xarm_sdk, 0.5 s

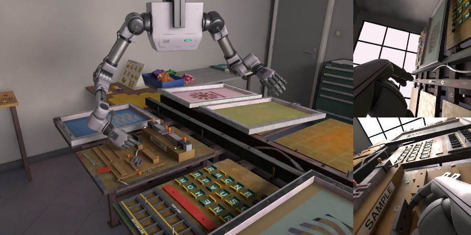R 321 -285 43, -31 72 -62, 94 31 -11, 33, tips 15 12 125, 23 76 126, 5 43 74, -11 40 66, -27 38 59. L 427 413 282, 42 53 -74, -90 36 -26, 96, tips 15 12 123, 26 -105 124, 5 -106 125, -16 -106 122, -40 -102 103. Base. Camera 1589 -396 668, -90 23 -36, 25 97 0
right.set_servo_cartesian([321.1, -285.2, 42.8, -169.8, -51.3, 100.4])
right.set_gripper_position(289)
right.move_thumb(15.1, 11.8, 124.6)
right.move_index(23.1, 75.6, 125.9)
right.move_middle(5.0, 43.3, 74.0)
right.move_ring(-11.3, 40.3, 65.8)
right.move_little(-27.1, 37.7, 59.1)
left.set_servo_cartesian([426.9, 413.3, 282.0, -160.8, 38.8, -99.7])
left.set_gripper_position(850)
left.move_thumb(15.0, 12.0, 123.1)
left.move_index(25.9, -105.4, 124.4)
left.move_middle(5.0, -106.2, 125.3)
left.move_ring(-16.1, -106.3, 121.7)
left.move_little(-39.7, -102.0, 103.2)
base.move(0.0, 0.0, 0.0)

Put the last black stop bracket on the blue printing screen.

right.set_servo_cartesian([321.0, -285.0, 51.6, -169.8, -51.3, 100.4])
right.set_gripper_position(145)
right.move_thumb(15.1, 22.0, 123.6)
right.move_index(22.0, 65.7, 124.6)
right.move_middle(5.0, 43.4, 68.7)
right.move_ring(-11.4, 40.3, 60.5)
right.move_little(-27.1, 37.8, 54.9)
